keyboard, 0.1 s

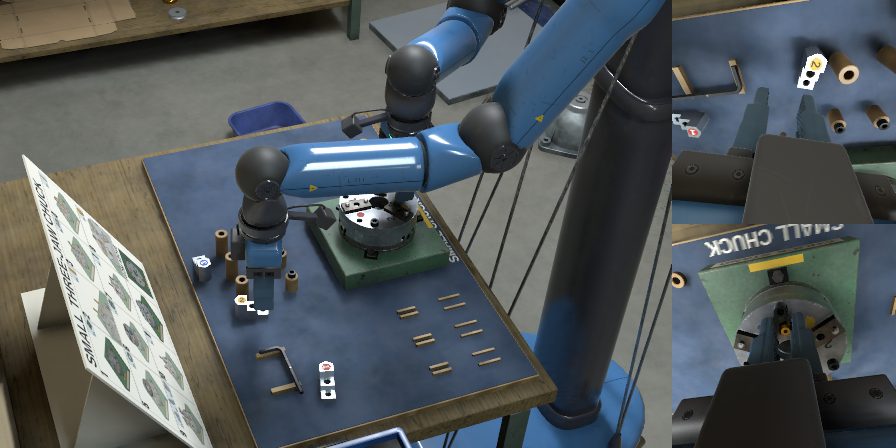R 145 1130 1369, 0 100 0, 36 0 -93, 17. L -64 1163 1162, 0 100 0, -5 0 100, 30. Base. Camera 1250, 2 66 75, 100 -4 0

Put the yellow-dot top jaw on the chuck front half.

L> a1 f4 w4
